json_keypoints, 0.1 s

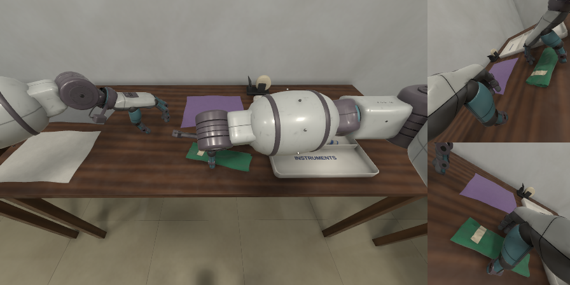R 614 -10 835, -1 1 -100, 96 -28 -1, 97, tips 21 0 154, 30 117 155, 6 117 154. L 704 223 896, 13 -16 -98, -63 75 -21, 60, tips 21 -18 153, 30 -98 154, 5 -98 155. Base. Head 0 49. Camera 233 0 1321, 66 0 -75, 0 -100 0
{"right": {"points": [615.2, -11.4, 954.6, 558.5, 6.0, 835.0, 670.4, -27.0, 834.1], "thumb": [21.2, -0.1, 153.7], "index": [30.1, 116.9, 154.7], "middle": [5.6, 117.2, 154.4]}, "left": {"points": [687.5, 241.3, 1013.9, 678.6, 252.4, 888.3, 728.8, 193.0, 904.6], "thumb": [21.3, -18.3, 153.2], "index": [29.9, -98.2, 154.4], "middle": [5.5, -98.2, 154.6]}, "base": [0.0, 0.0, 0.000], "head": [0.003, 0.849]}

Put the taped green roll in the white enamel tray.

{"right": {"points": [615.0, -11.5, 942.6, 559.5, 5.7, 822.9, 669.5, -26.7, 822.2], "thumb": [21.2, -1.1, 153.7], "index": [30.1, 115.9, 154.7], "middle": [5.4, 115.2, 154.4]}, "left": {"points": [687.5, 241.4, 1013.8, 678.4, 252.7, 888.1, 729.0, 192.9, 904.6], "thumb": [21.5, -18.0, 153.2], "index": [29.9, -98.4, 154.4], "middle": [5.5, -98.4, 154.3]}, "base": [-0.1, 0.0, 0.000], "head": [0.004, 0.848]}
